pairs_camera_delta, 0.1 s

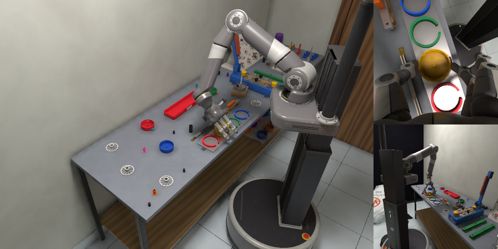R 201 2 1726, 44 53 72, 49 53 -69, 76, tips 0 -53 176, 30 98 176, 0 46 178, -30 98 176. Base. Camera 1949, 0 -78 -62

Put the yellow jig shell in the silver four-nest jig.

position x=+2 y=+2 z=+1 rotation rx=+0.0 ry=+0.0 rz=+0.0 grip=-15 thumb thumb_x=+0 thumb_y=+10 thumb_z=-1 index index_x=+0 index_y=+0 index_z=+0 middle middle_x=+0 middle_y=-14 middle_z=-2 ring ring_x=+0 ring_y=+0 ring_z=+0 | base forward=+0 left=+0 turn_left=+0.0
